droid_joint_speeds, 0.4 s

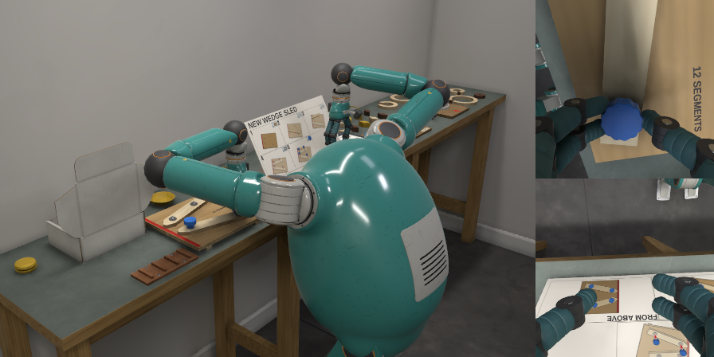R joints 136 119 -99 127 111 -98 -54, 317 -398 168, 0 0 -100, 0 100 0, 49, tips 0 -34 146, 12 32 147, -12 32 147. L joints 105 41 -71 108 -87 92 76, 407 11 60, 0 0 -100, 97 -25 0, 26, tips 0 21 145, 12 -22 146, -12 -23 146. Torso joints 437. Base. Camera -727 1209 865, 59 -70 -40, -76 -64 0

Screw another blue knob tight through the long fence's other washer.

[0.00, 0.00, 0.00, 0.00, 0.00, 0.00, 0.00, 0.61, 0.000, 0.000, 0.000, 0.000, 0.000, 0.000, 0.000, 0.000, 0.000, -0.03, -0.01, 0.04, 0.00, -0.03, 0.02, -1.62, 0.91, 0.000, 0.000, 0.000, 0.000, 0.000, 0.000, 0.000, 0.000, 0.000, -0.001, 0.000, 0.000, 0.000]
